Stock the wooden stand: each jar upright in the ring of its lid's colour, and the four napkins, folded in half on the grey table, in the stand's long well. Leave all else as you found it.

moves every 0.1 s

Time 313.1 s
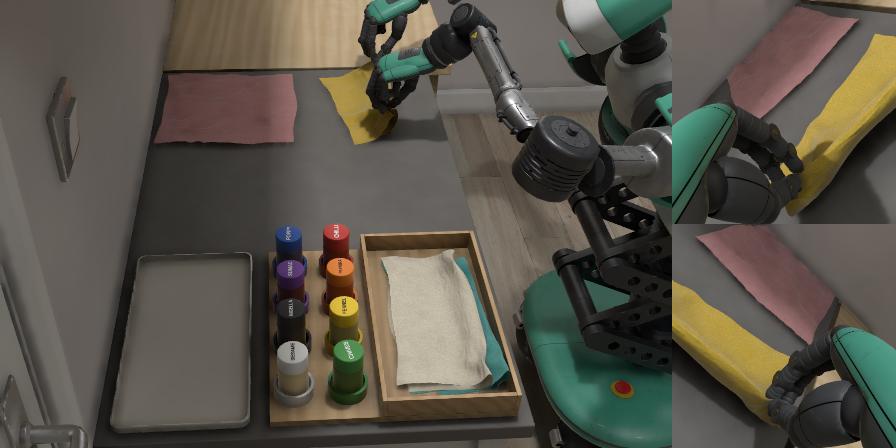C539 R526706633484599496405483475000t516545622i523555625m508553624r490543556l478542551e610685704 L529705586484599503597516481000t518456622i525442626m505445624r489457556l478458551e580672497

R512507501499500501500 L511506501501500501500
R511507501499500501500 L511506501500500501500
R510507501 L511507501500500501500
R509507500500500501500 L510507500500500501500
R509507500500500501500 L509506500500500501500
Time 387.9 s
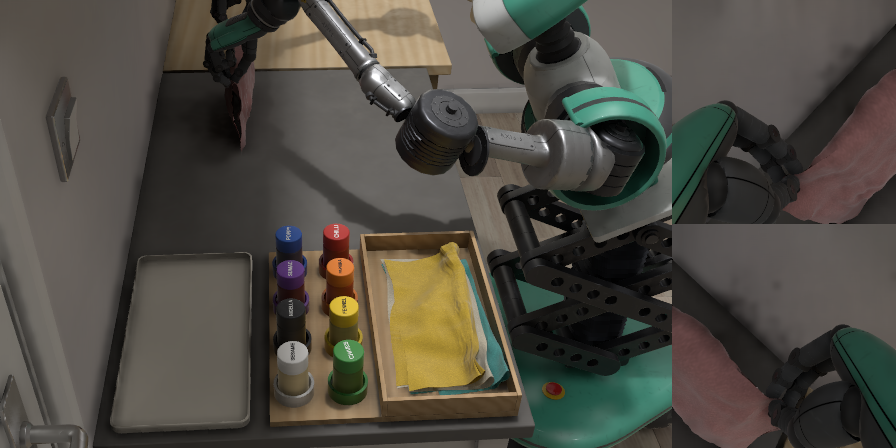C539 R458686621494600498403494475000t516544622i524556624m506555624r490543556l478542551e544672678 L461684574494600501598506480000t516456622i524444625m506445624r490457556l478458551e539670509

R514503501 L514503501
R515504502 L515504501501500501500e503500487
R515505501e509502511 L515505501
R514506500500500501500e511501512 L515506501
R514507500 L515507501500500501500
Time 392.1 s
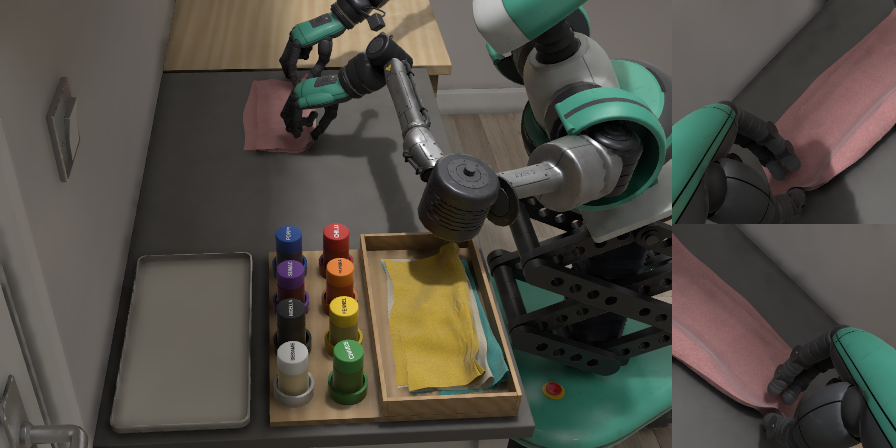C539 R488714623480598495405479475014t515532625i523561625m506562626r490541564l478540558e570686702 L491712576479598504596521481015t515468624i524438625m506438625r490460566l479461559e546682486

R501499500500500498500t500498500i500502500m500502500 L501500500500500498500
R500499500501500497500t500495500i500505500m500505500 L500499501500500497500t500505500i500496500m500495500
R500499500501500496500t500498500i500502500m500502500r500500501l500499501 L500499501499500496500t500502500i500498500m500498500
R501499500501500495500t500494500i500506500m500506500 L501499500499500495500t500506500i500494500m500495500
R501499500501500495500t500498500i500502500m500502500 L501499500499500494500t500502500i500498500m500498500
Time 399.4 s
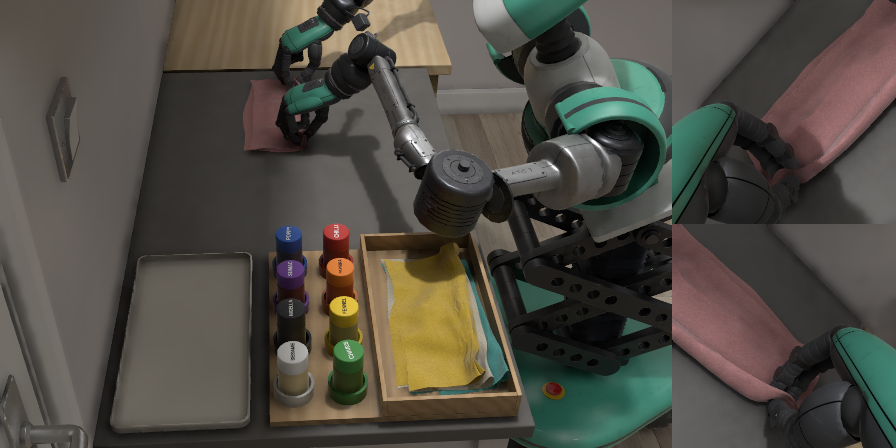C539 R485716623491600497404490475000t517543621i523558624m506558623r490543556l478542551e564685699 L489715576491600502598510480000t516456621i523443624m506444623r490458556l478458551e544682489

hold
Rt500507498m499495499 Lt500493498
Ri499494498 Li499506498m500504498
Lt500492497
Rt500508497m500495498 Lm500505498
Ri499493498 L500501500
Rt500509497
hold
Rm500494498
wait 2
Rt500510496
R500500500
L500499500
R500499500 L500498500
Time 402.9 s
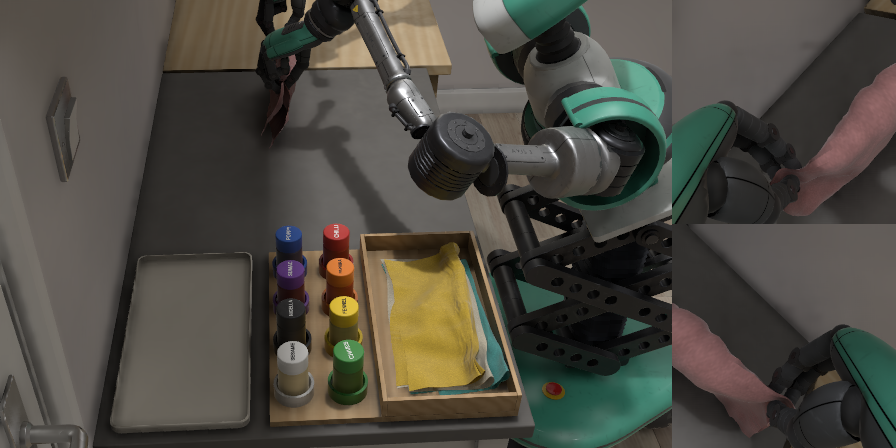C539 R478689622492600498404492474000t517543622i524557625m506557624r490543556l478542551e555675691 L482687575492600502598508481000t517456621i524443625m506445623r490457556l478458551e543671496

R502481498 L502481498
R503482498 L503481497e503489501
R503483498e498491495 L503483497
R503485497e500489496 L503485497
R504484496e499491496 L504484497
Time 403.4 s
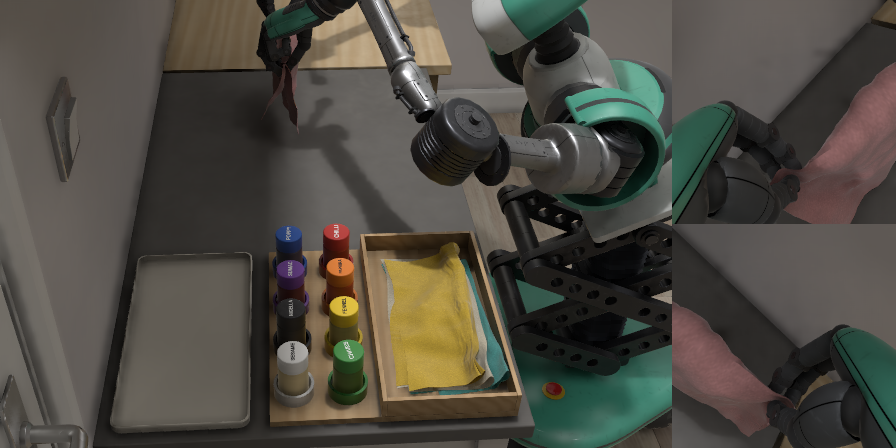C539 R479680621493600498404492474000t517543622i524557625m506557624r490543556l478542551e554671688 L483678574493600501598507481000t517456621i524443625m506445623r490457556l478458551e545666497

R506487496e499495497 L506487497
R506489497 L506488496
R506490497 L505490495
R506489496 L506489496
R506490495 L507491496
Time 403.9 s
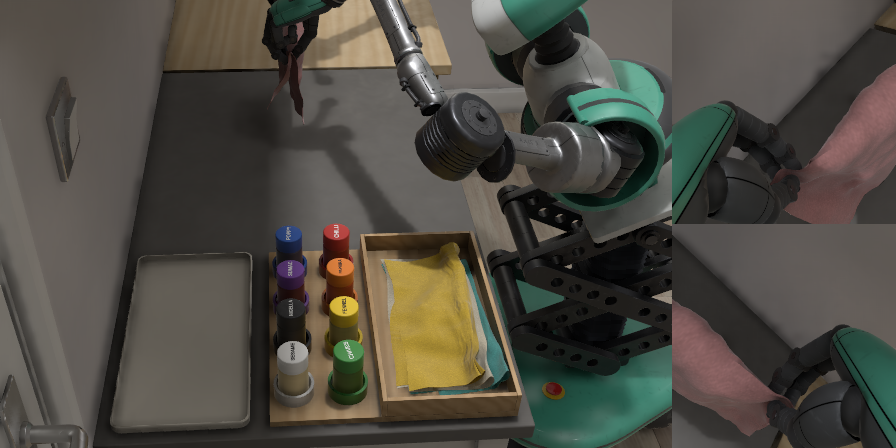C539 R482674619493600498404493474000t517543622i524557625m506557624r490543556l478542551e554668687 L486672572493600502598508481000t517456621i524443625m506445623r490457556l478458551e546664496

R506492496 L506492496
R504495497 L504495497
hold
R501499500
hold
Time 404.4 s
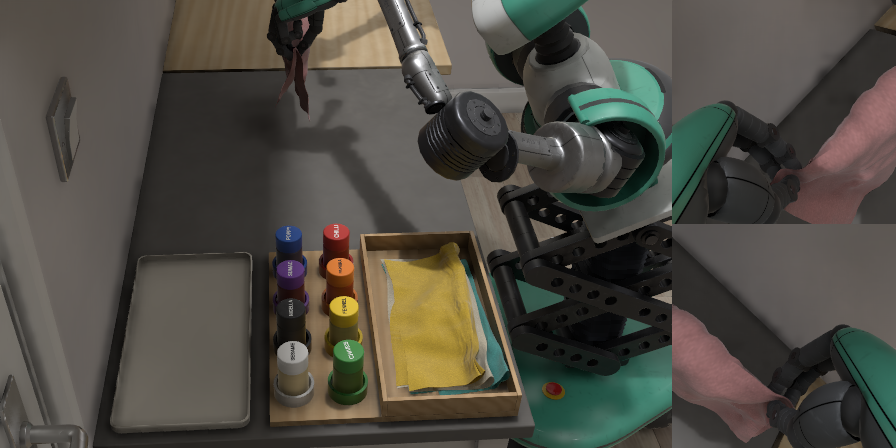C539 R484672618493600498404493474000t517543622i524557625m506556624r490543556l478542551e553667686 L488670571493600501598507481000t517456621i524443625m506445623r490457556l478458551e547663496

hold
hold
hold
hold
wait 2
B499501500
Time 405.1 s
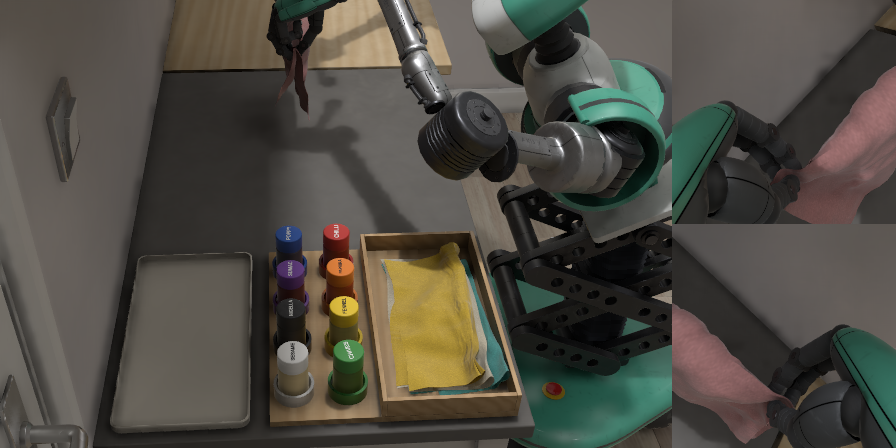C539 R484672618493600498404493474000t517543622i524557625m506556624r490543556l478542551e553667686 L488670571493600501598507481000t517456621i524443625m506445623r490457556l478458551e547663496

B497506500
B493515500
R501498498500500500500 B488525500
R502498496 B483533500
B480539500
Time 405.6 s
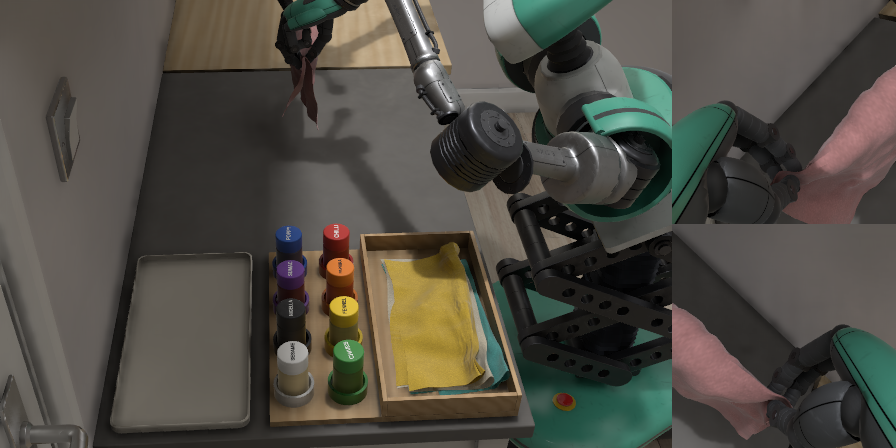C539 R489672609493600498404493474000t517543622i524557625m506556624r490543556l478542551e559667677 L493670562493600501598507481000t517456621i524443625m506445623r490457556l478458551e552663487

B477545500
B475550500
B473553500
B472555500
B472556500
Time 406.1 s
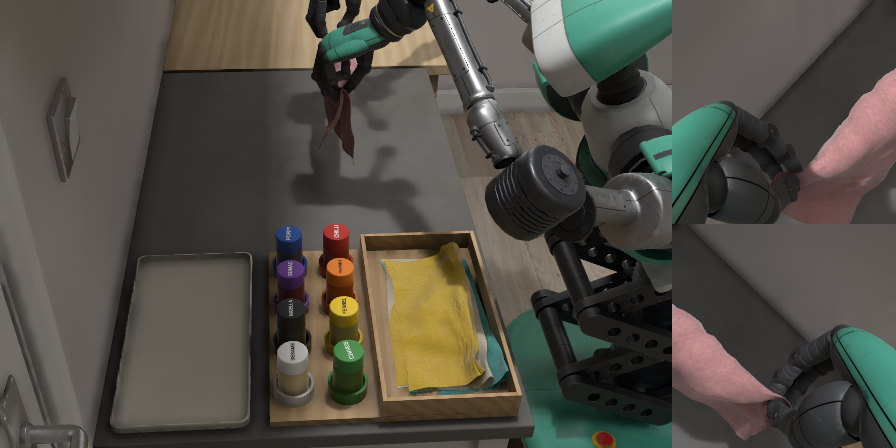C539 R504672583493600498404493474000t517543622i524557625m506556624r490543556l478542551e574667651 L508670536493600501598507481000t517456621i524443625m506445623r490457556l478458551e567663461

B473554500
B474551500
B476547500
B479542499
B482535500
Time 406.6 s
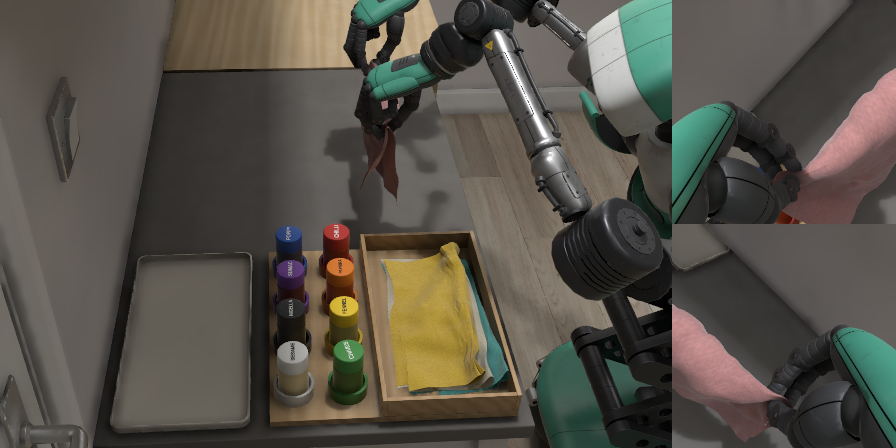C539 R518672559493600498404493474000t517543622i524557625m506556624r490543556l478542551e589667626 L522670512493600502598508481000t517456621i524443625m506445623r490457556l478458551e582663435

B486528500
B490519500
B495510500
hold
hold
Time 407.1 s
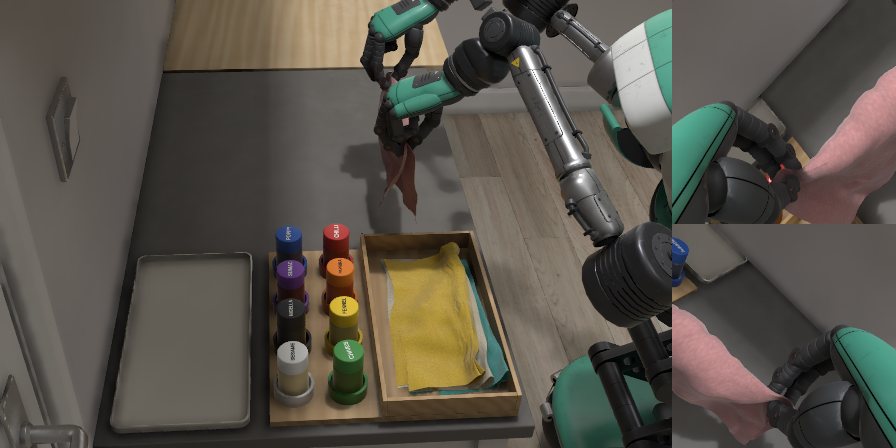C539 R525672548493600498404493475000t517543622i524557625m506556624r490543556l478542551e594667617 L529670502493600502598508481000t517456621i524443625m506445623r490457556l478458551e587663426

hold
hold
hold
hold
hold
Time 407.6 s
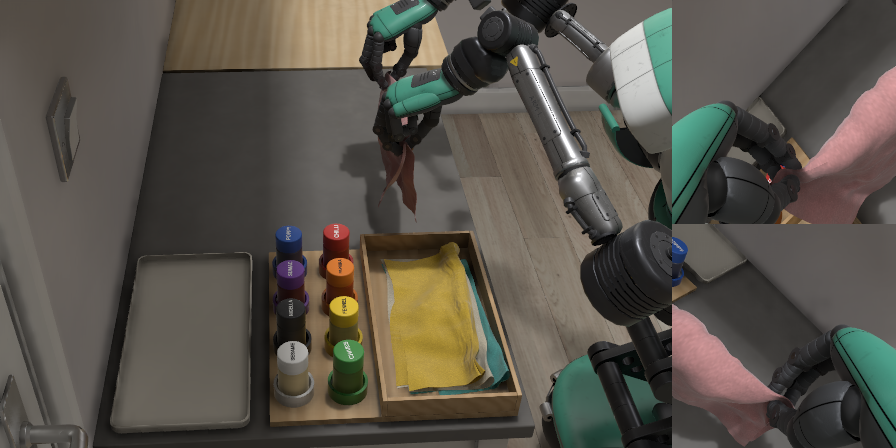C539 R525672549493600498404493474000t517543622i524557625m506556624r490543556l478542551e594667617 L528670502493600501598507481000t517456621i524443625m506445623r490457556l478458551e587663427

hold
R500500495 L501500495
R501499491 L501499491
R501499487 L501499487
R500499486 L500499486
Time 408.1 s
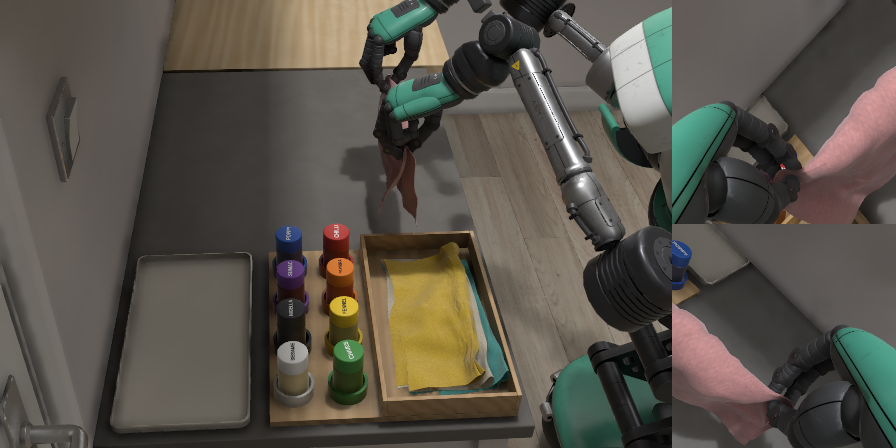C539 R525672546493600498404493474000t517543622i524557625m506556624r490543556l478542551e593667615 L528670499493600501598508481000t517456621i524443625m506445623r490457556l478458551e588664424

R500499484 L500500485
R500499482 L501500483
R500499481 L501499481
R500499480 L501499479
R500499478 L501500478
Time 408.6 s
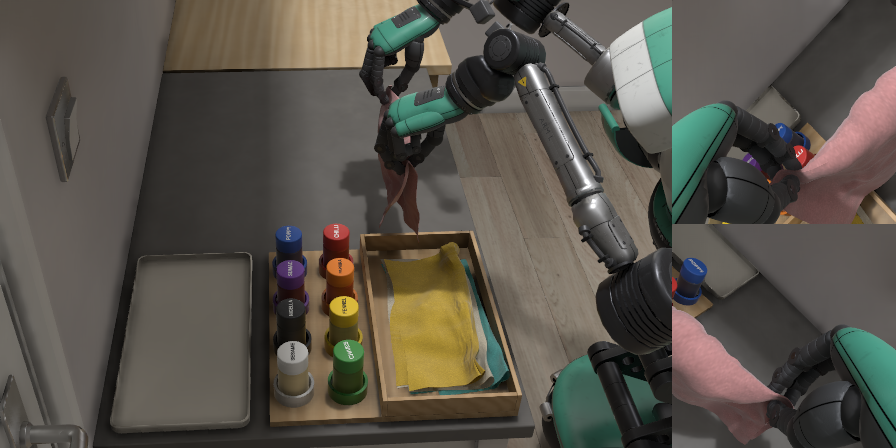C539 R524671536493600498404493474000t517543622i524557625m506556624r490543556l478542551e589664610 L529670489492600501598508481000t517456621i524443625m506445623r490457556l478458551e591666418

R500499476 L501500477
R500500474 L500499475e510503485
R500500473 L500499473e511504484
R500499471e492491480 L500499470e512505483
R500499468 L500500468e512507483
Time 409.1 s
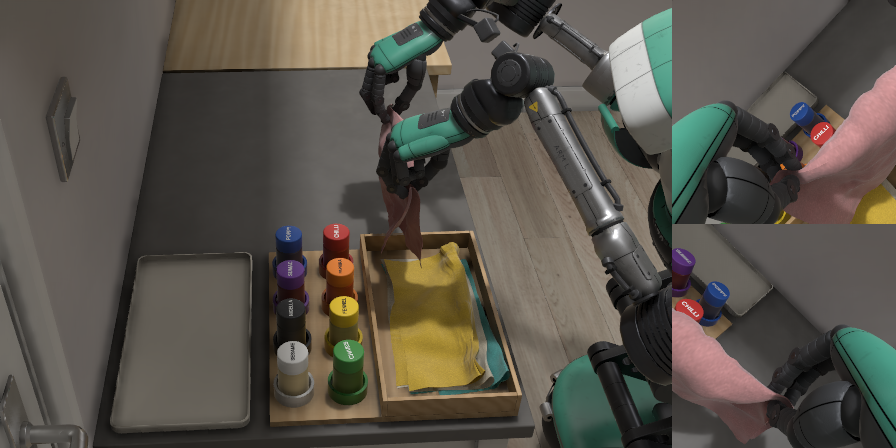C539 R524672522493600498404493474000t517543622i524557625m506556624r490543556l478542551e584661600 L528670476493600501598508481000t517456621i524443625m506445623r490457556l478458551e596669409

R501499465 L501500465e514507482
R500501463 L501501463e516508483
R499500461 L500500461e516508483
R499500462 L499501462e515508485
R499500464 L499501464e514507487
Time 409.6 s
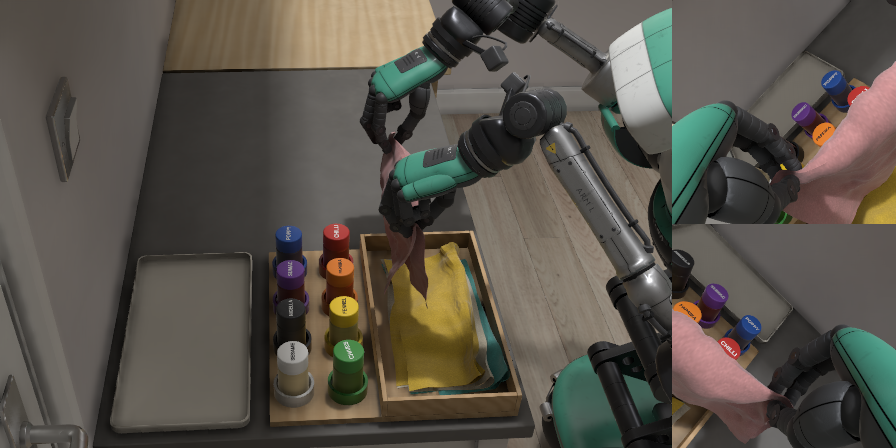C539 R524672502493600498404493474000t517543622i524557625m506556624r490543556l478542551e579657584 L528670456492600502598508481000t517456621i524443625m506445623r490457556l478458551e604673400

R499501468 L499501467e512506489
R498501471 L498501471e509505492
R496502474 L496502475e508504493
R495502477 L495502477
R495503479500500501500 L496503478
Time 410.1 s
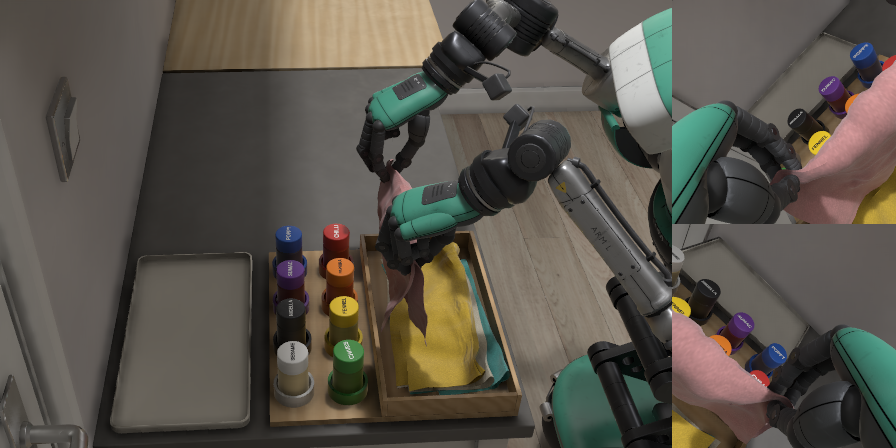C539 R522673487493600498404493474000t517543622i524557625m506556624r490543556l478542551e577655570 L527671441493600502598508481000t517456621i524443625m506445623r490457556l478458551e609676395

R495503482 L496503481
R495504485499500501500 L495503485
R495504490 L495503490500500501500
R495503494 L495504494
R496503496500500501500 L496504496
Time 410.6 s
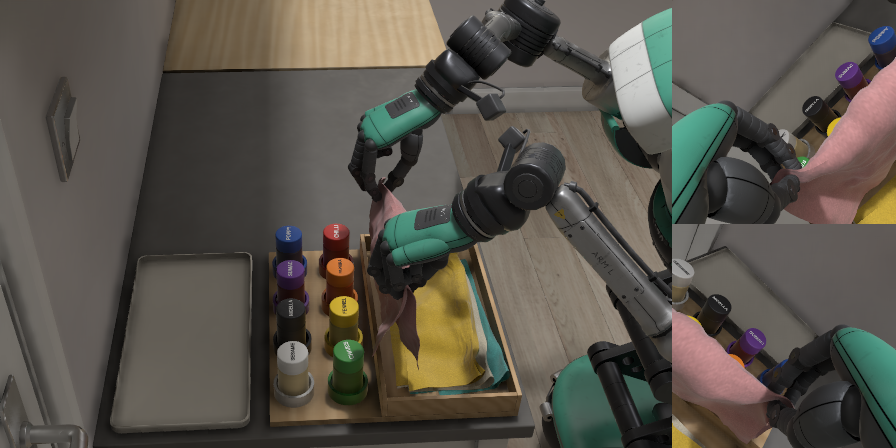C539 R519675480492600497404492475000t517543622i524557625m506556624r490543556l478542551e577656563 L524673433492600502598508481000t517456621i524443625m506445623r490457556l478458551e611678394

R496504497 L496504497
R497504498 L496504498
R497504499 L497504499
R497504499 L497504499500500501500
R497504499 L497504499
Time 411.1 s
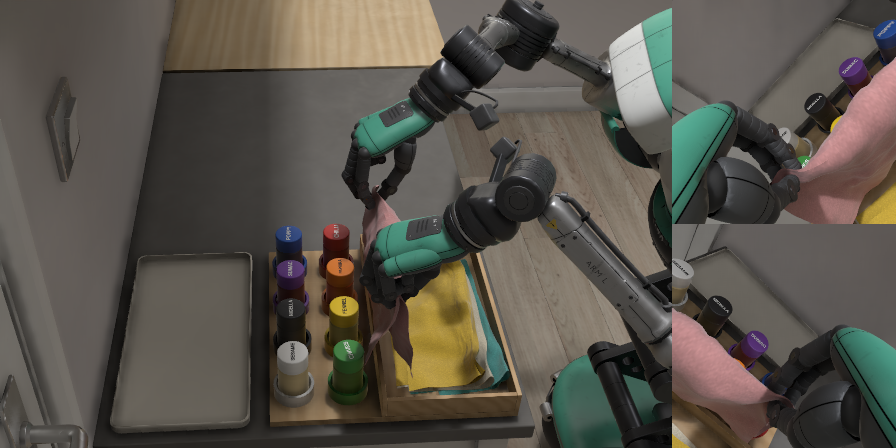C539 R517677479492600497404491475000t517543622i524557625m506556624r490543556l478542551e576657562 L522676432491600502598509481000t517456621i524443625m506445623r490457556l478458551e611679394

R498504499 L498504500
R498503500 L499503500
R499501500 L499502500
R500500500 L500500500
hold
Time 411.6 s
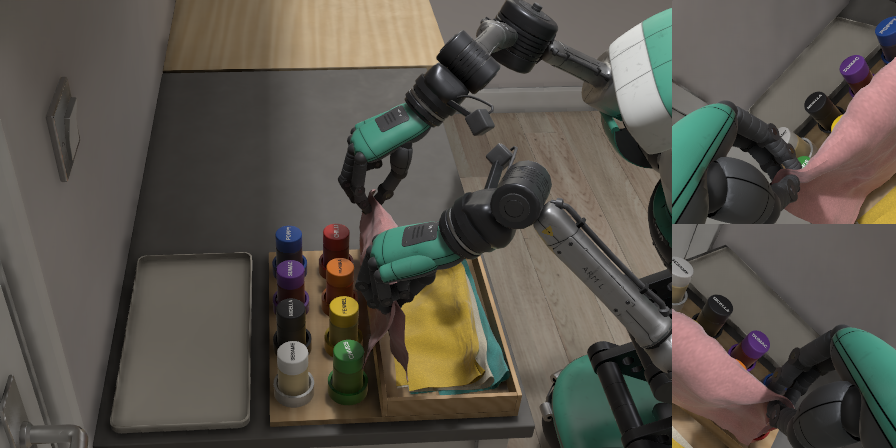C539 R516679478492600497404491475000t517543622i524557625m506556624r490543556l478542551e576658562 L521677432491600502598509481000t517456621i524443625m506445623r490457556l478458551e611679394

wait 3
L500499501
R500499501
hold
hold
R501499500
hold
hold
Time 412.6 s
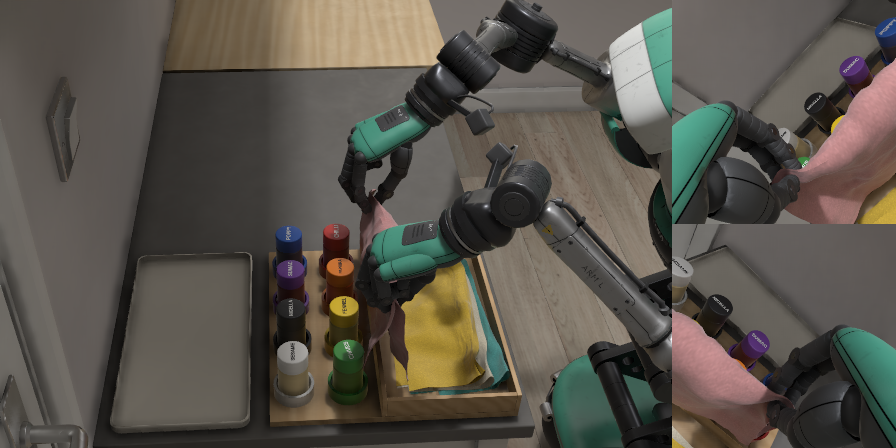C539 R516679479492600497404491475000t517543622i524557625m506556624r490543556l478542551e576658562 L521677432491600502598509481000t517456621i524443625m506445623r490457556l478458551e611679394

hold
R500501500 L500501500
R499503500500500501500 L500502500
R499505500 L499504501
R499506501 L499505501500500501500
R500507501 L500505501
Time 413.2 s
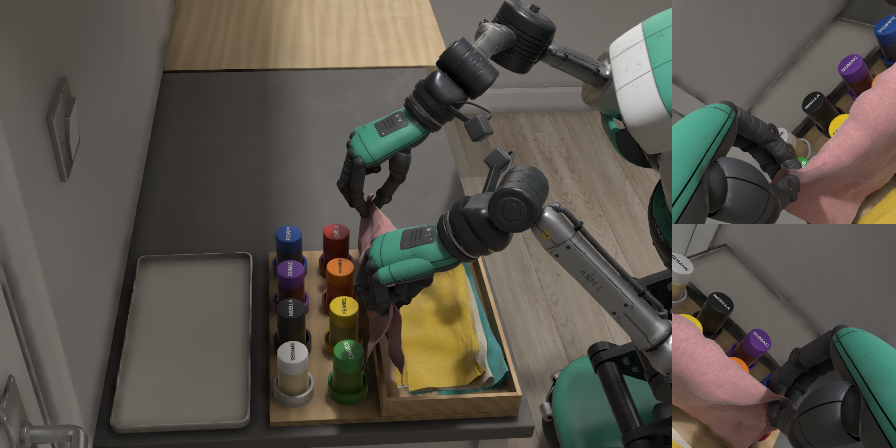C539 R516681479491600497404490475000t517543622i524557625m506556624r490543556l478542551e576659563 L520679432490600502598510481000t517456621i524443625m506445623r490457556l478458551e611680393

R500507501 L501505500
R501507501500500501500 L502506500
R502507501 L502506500500500501500
R504507501 L503505501
R505507501 L505505501
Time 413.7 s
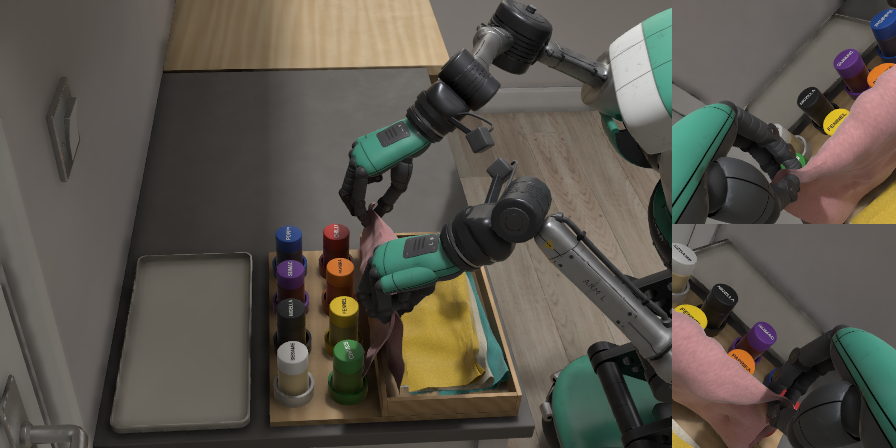C539 R517685479490599497404490475000t517543622i524557625m506556624r490543556l478542551e575660565 L521683433489599502598511481000t517456621i524443625m506445623r490457556l478458551e613682392

R507507501 L508505501
R509506500499500501500 L510505501
R511506500 L511505501501500501500
R511505501 L511504501
R511505501 L511504501
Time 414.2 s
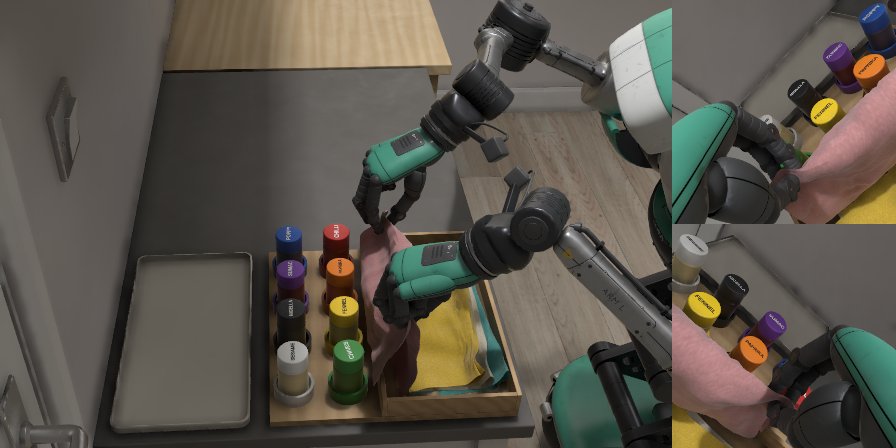C539 R522689479489599496404488475000t517543622i524557625m506556624r490543556l478542551e574661568 L526685433488599503597512481000t517456621i524443625m506445623r490457556l478458551e618684389

R511505501 L511505501
R510505501500500501500 L511505500
R509505500 L510504500500500501500
R509504500 L509504501
R508504501 L508504501
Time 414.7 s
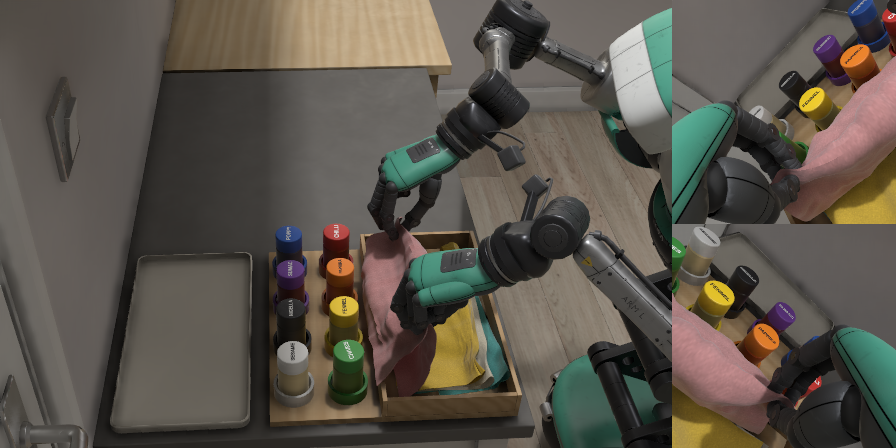C539 R527691480488599496404487475000t517543622i524557625m506556624r490543556l478542551e574661571 L531688433487599502597513481000t517456621i524443625m506445623r490457556l478458551e623685387

R507503501 L508503501
R506503500 L507503500
R504501500500500501500
hold
hold
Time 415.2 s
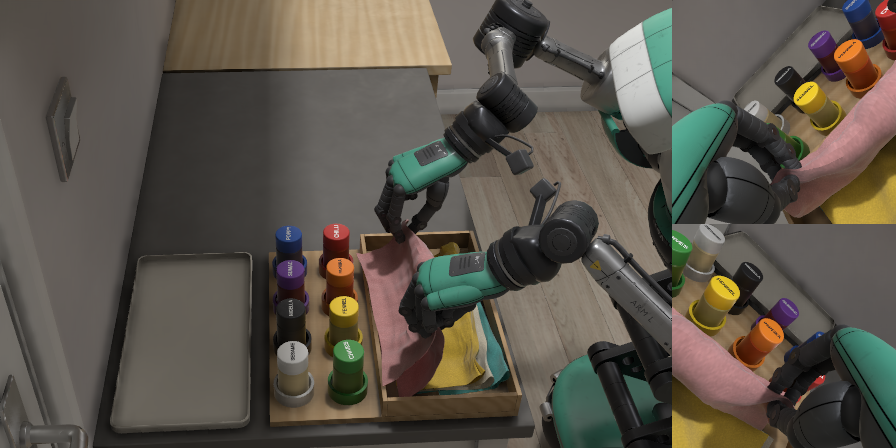C539 R529692480487599496404486475000t517543622i524557625m506557624r490543556l478542551e575661572 L533689433487599503597513481000t517456621i524443625m506445623r490457556l478458551e625686386

hold
hold
R502500500 L503501501500500501500
R504502500 L505502501
R506503501 L506503500
R507504501500500501500 L506503500
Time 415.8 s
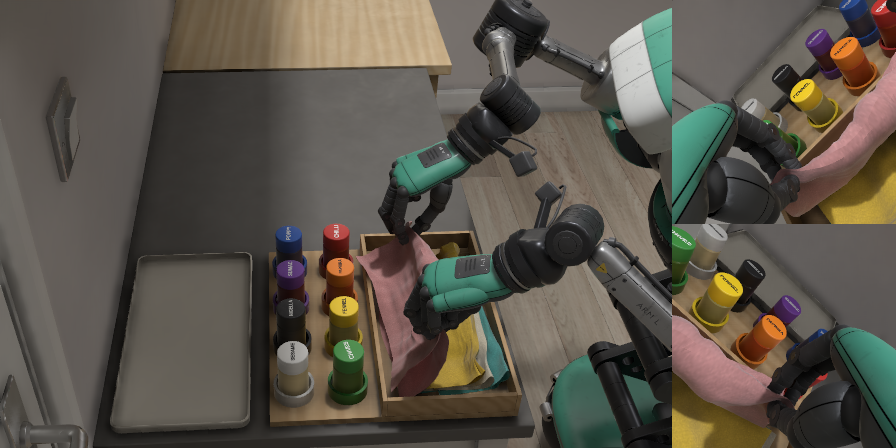C539 R530693480487599496404486475000t517543622i524557625m506557624r490543556l478542551e575661572 L535691433487599503597514481000t517456621i524443625m506445623r490457556l478458551e627686386

R507504501 L507504501500500501500
R508504500 L508505501
R509505500500500501500 L508506500501500501500
R509506500 L509507500501501501500
R509507501499500501500 L509508501500501501500
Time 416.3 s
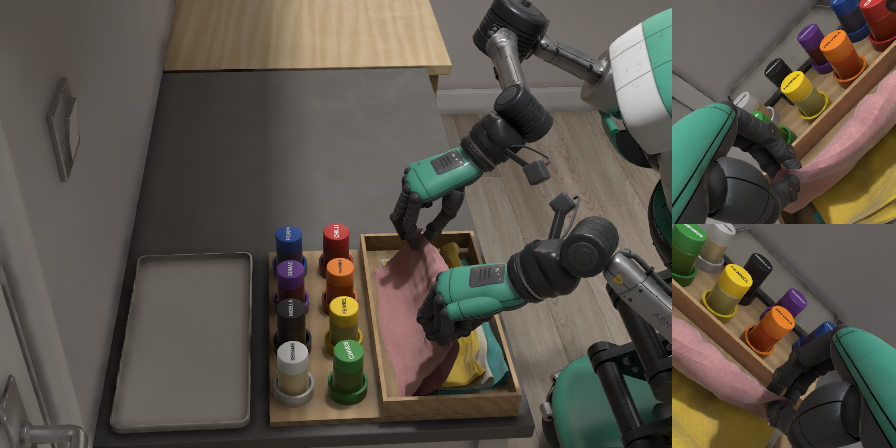C539 R534696480485599496404484475000t517543622i524557625m506557624r490543556l478542551e575661574 L539694434485599503597516481000t517456621i524443625m506445623r490457556l478458551e633687384

R509508501499500501500 L509508501500500501500
R509508501500500501500 L510508501500500502500
R509508500500500502500 L510509501
R509509500 L510509501501500501500
R508509500500500501500 L509509501501500501500
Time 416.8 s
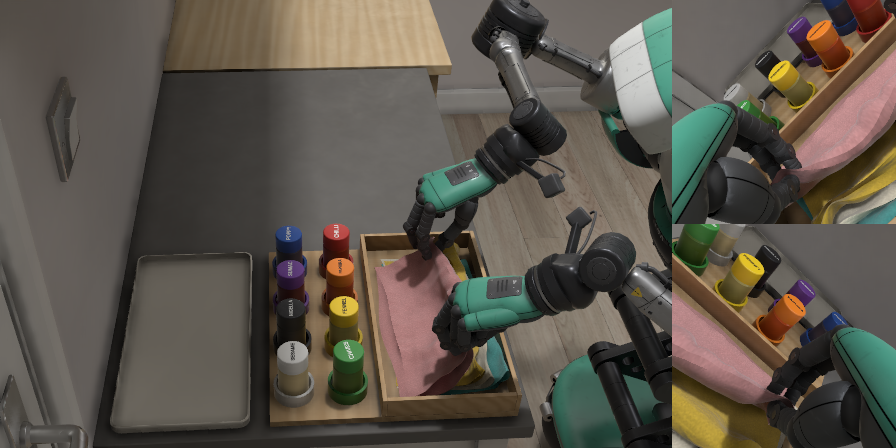C539 R539701481482598495405482475000t517543622i524557625m506556624r490543556l478542551e574662575 L544699434482598504596518481000t517456621i524443625m506445623r490457556l478458551e640688383

R507508501500500501500 L508509500500500502500
R507507500499500502500 L507508500500500502500
R506507500 L506507500
R505506501500500501500 L505506500501500501500
R504506501500500501500 L504506501
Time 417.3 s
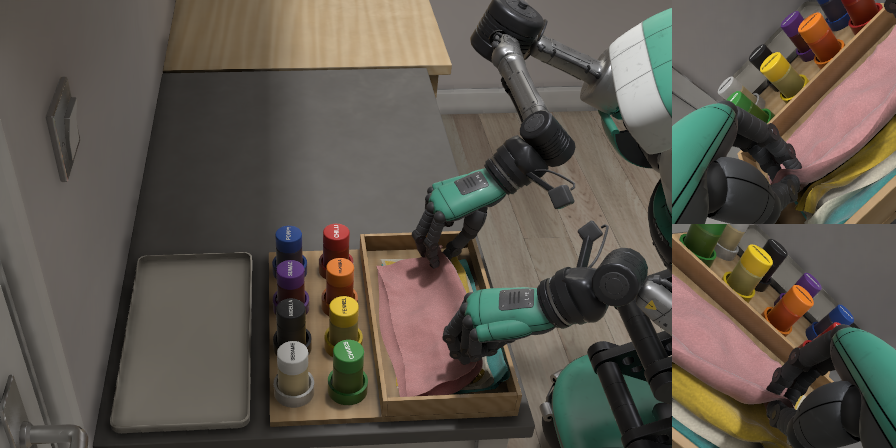C539 R542705481480598494405479475000t517543622i524557625m506556624r490543556l478542551e574663576 L547703435479598505596521481000t517456621i524443625m506445623r490457556l478458551e647689382

R504505500 L504505500500500501500
R503504500500500501500 L503505500500500501500
R503503500500500501500 L502504500500500501500
R502502500500500501500
L501500500
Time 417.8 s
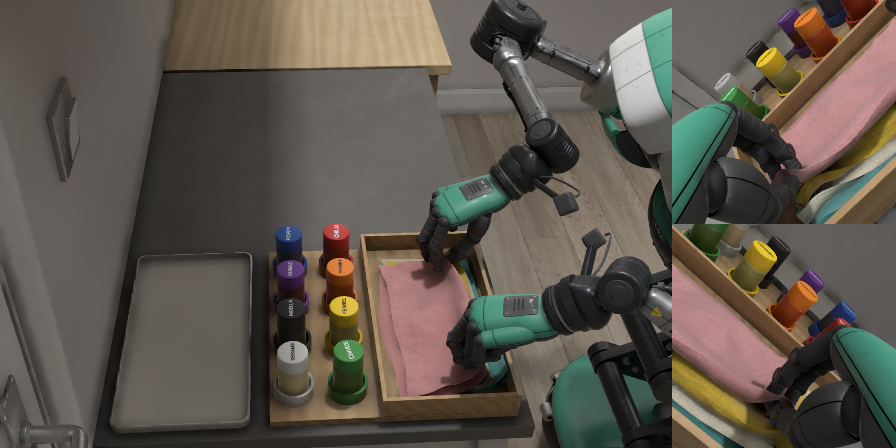C539 R543707481478597494406477475000t517543622i524557625m506556624r490543556l478542551e574664576 L548705434478597504596522481000t517456621i524443625m506445623r490457556l478458551e650689383

hold
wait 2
R499499500t500505498i499495498m500497498r500499502l500499501 Lt500497499i499504499m500502499r500501502l500501501
R499499500500500499500t499495501i500502500m500503500r500499504l501499503 Lt499507502i500498500m500495501r500501503l501502506
R499500500500500498500t498491502i500503501m500504501r500498508l501498507 L499499500500500499500t499511503i500496501m501494502r500502508l501502505
R499500500t498484502i500510501m500510501r500499505l500499505 L499499500500500498500t499517503i500490501m501489502r500501505l500501504
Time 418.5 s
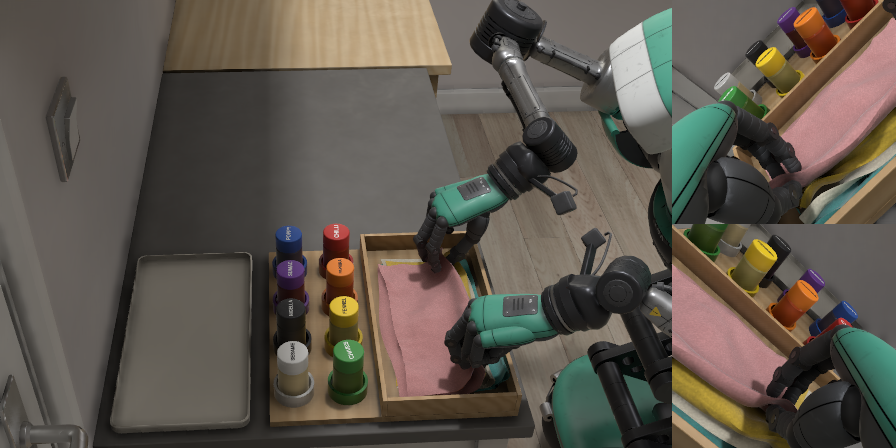C539 R543707481480598494405479475007t516537623i524559625m506559625r490541562l479540556e574664576 L548705434479598504596521481008t516463624i523441625m506440625r490459561l479461556e650689383

R499499500501500498500t499492502i500504501m500504501l500499502 L499499500499500498500t499508502i500496501m500496501
R499499500501500498500t500491501i500507500m500507500r500500502l500500502 L500499500499500498500t499509500i500493500m500494500r500500502l500500502
R499498500501500497500t500498500i500502500m500501500 L500498500499500497500t500501500i500499500m500499500
R499498500500500497500t500494500i500506500m500506500r500500502 L499498501499500497500t500506500i500494500m500494500r500500502
R499498500501500497500t500499500i500501500m500501500r500500502l500500501 L499498501500500497500t500501500i500499500m500498500r500500502l501500502
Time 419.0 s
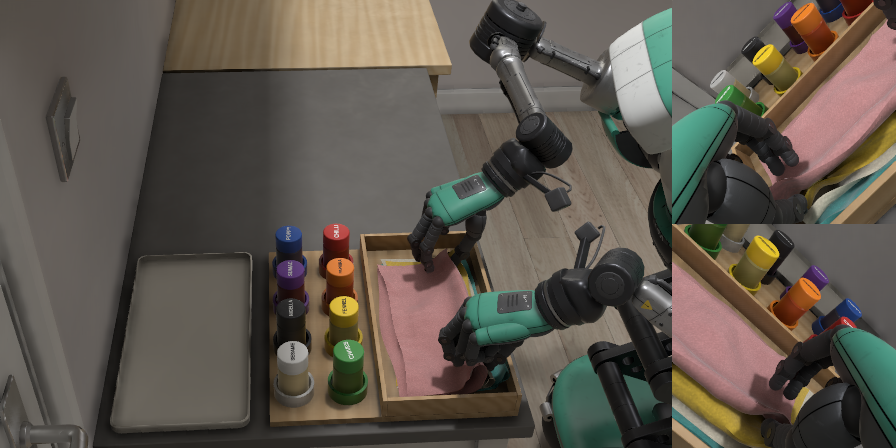C539 R542707481484599495405484475026t515526625i524568626m506568625r490541565l478540558e574664575 L548705435484599503597517481026t515473625i523432626m506433625r490459565l478461558e646689383

R499497500501500497500t500494500i500505500m500505500r500499501 L499498500500500496500t500506500i500495500m500494500
R500496500501500496500t500498500i500501500m500501500r500499501 L500497500499500496500t500502500i500499500m500499500
R500496500501500496500t500495500i500505500m500505500l501499501 L500496500499500497500t500505500i500495500m500495500
R500495500501500497500t500499500i500501500m500502500 L500495500499500497500t500502500i500498500m500499500
R500493500501500497500t500496500i500505500m500505500 L500494500499500497500t500505500i500495500m500496500
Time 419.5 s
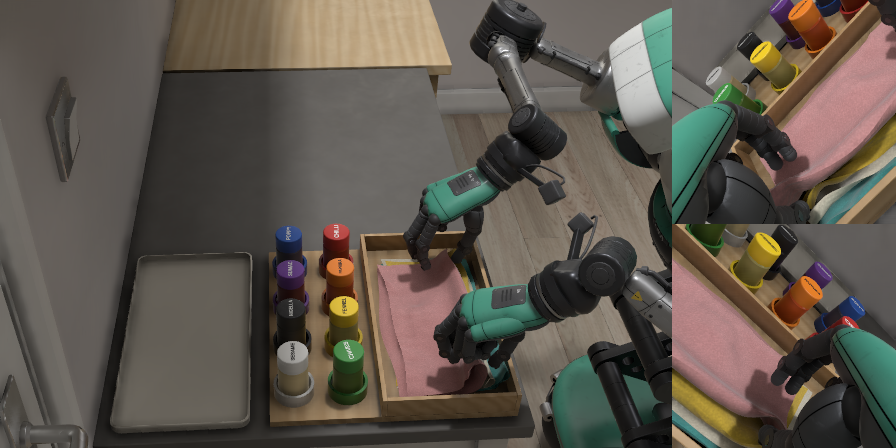C539 R542705481491600498404490475035t515522625i524572626m506572625r490540566l479539560e574664574 L548703434490600502598510480035t515478625i524428626m506428625r490459566l479461559e642689383

R500492500500500497500t500498500i500501500m500501500 L500493501500500497500t500502500i500499500m500499500
R499491500500500498500t500496500i500504500m500504500 L500492501500500498500t500504500i500496500m500496500
R500491500t500498500i500501500m500501500 L499492500t500502500i500499500m500498500
R500490500t501496500i500504500m500504500 L499491500499500499500t500504500i500496500m500496500
R500490500500500499500t501498500i500502500m500501500 L500491500t500502500i500499500m500499500
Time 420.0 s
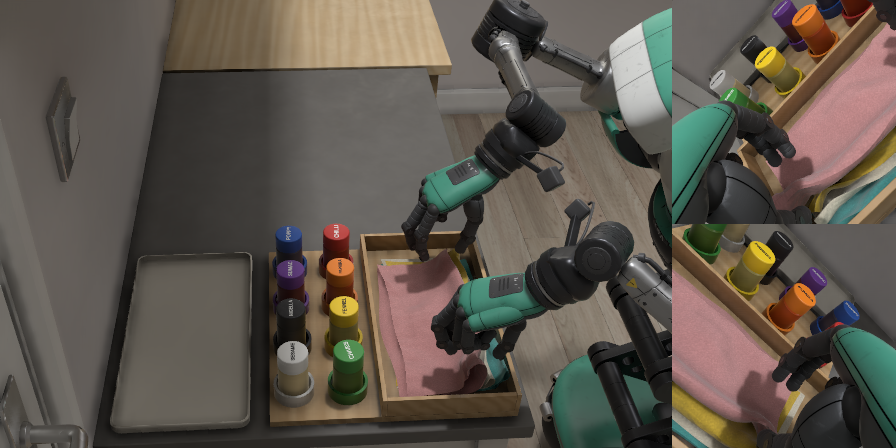C539 R542700481493600498403493475044t515518625i524576626m506576625r490540566l479539560e574662574 L548699434493600501598507480044t515483625i524424626m506423625r490459566l479461559e637688383

R500490500t500496500i500504500m500504500 L500490500t500504500i500496500m500496500
R500489500t500498500i500502500m500501500 L499489500t500502500i500498500m500498500e495495500
R500487500t500496500i500504500m500504500 L499487500500500499500t501504500i500496500m500496500e494494501
R500486500t500498500i500502500m500502500 L499486500t501502500i500498500m500499500
R499487500t500496500i500503500m500504500 L498487500t500503500i500497500m500497500
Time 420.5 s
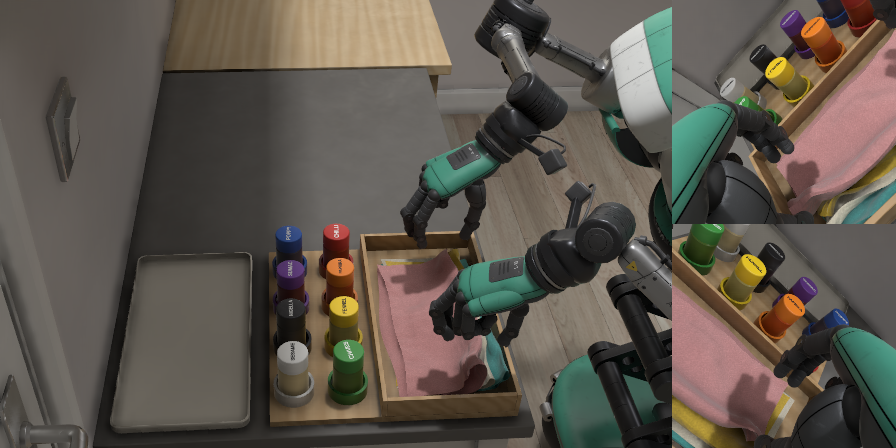C539 R542694481494600498403494475052t515514625i524580626m506580625r490540566l479539560e575660573 L547692434494600501598506480052t515487625i524420626m507420625r490459566l479461559e634686384

R499486500t500498500m500502500 L497486500t500502500
R499485500501500499500t500497500i500503500m500503500 L498484500t500503500i500497500m500497500
R499485501 L499484500
R500490500500500500500m500501500 L499490500
R500496500
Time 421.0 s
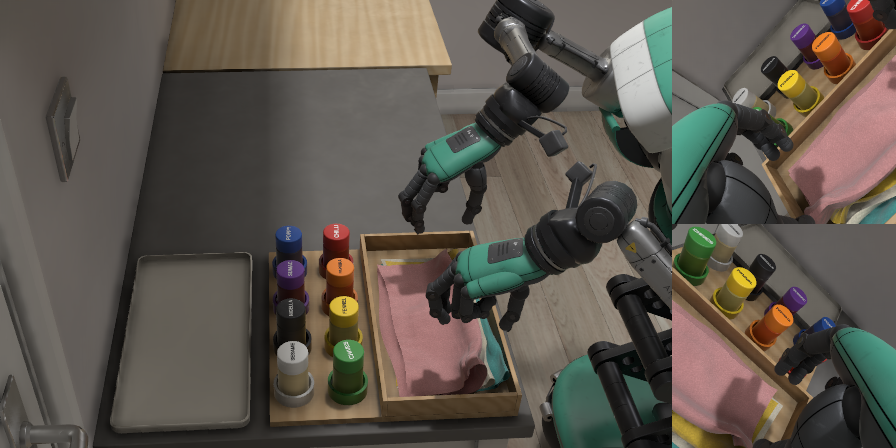C539 R541687481495600499403495475058t515511625i524583626m506583625r490540566l479539560e576658572 L546686434494600501598506480058t515490625i524417626m507417625r490459566l479461559e630684385

hold
hold
hold
L503501498500500499500
L506504496500500498500
L510508494499500497500
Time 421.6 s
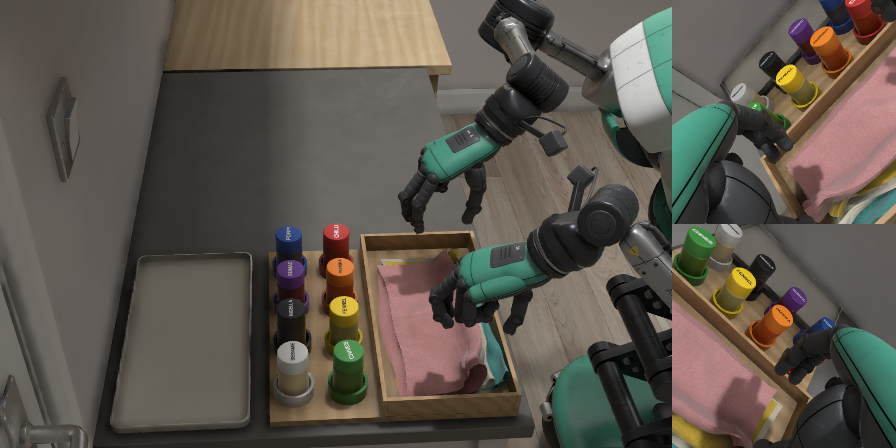C539 R541687481495600498403495475058t515510625i524583626m506583625r490540566l479539560e576658572 L548687433496600501598504480058t515490625i524417626m507417625r490459566l479461559e631685385

L514511492499500495500
L516512492499500494500
L515513492499500494500
L512512493499500495500
L509511495
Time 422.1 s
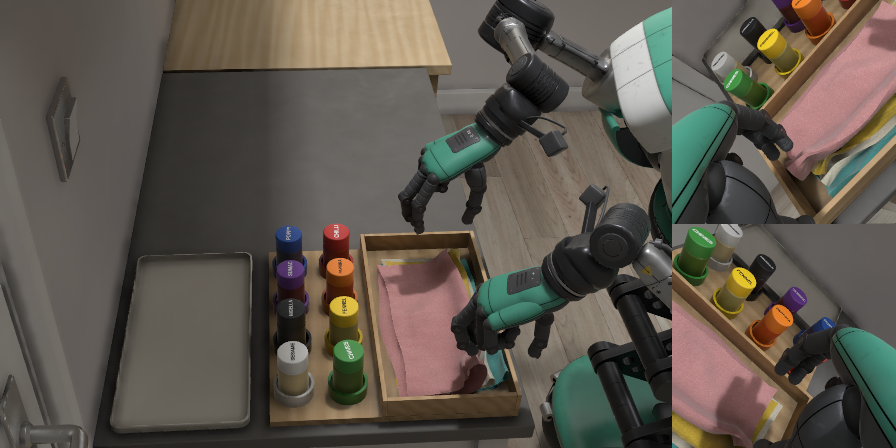C539 R541687481495600498403495475058t515510625i524583626m506583625r490540566l479539560e576658572 L555694429505600499598495480058t515490625i524417626m507417625r490459566l479461559e637686383

L506511497500500498500
L503511498
L502511499
L501510500
L501509500
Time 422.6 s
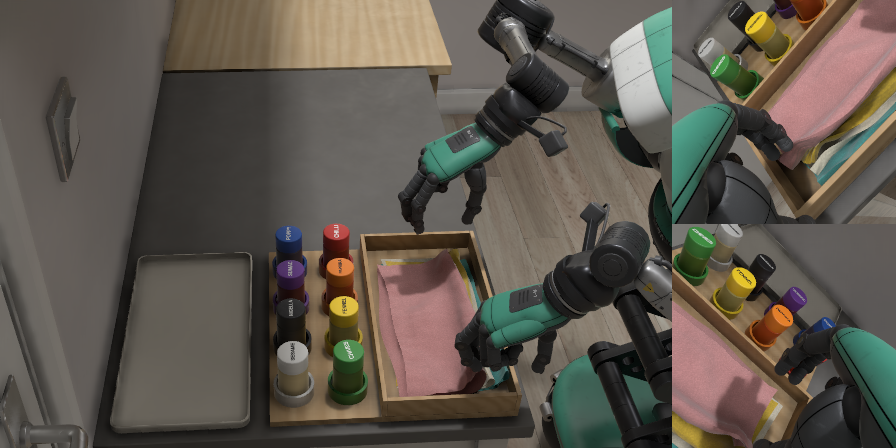C539 R541687481495600499403495475058t515510625i524583626m506583625r490540566l479539560e576658572 L556700428507600499598493480058t515490625i524417626m507417625r490459566l479461559e641687383

L501508500
L501507501
L501507501
L501507500
L501506500
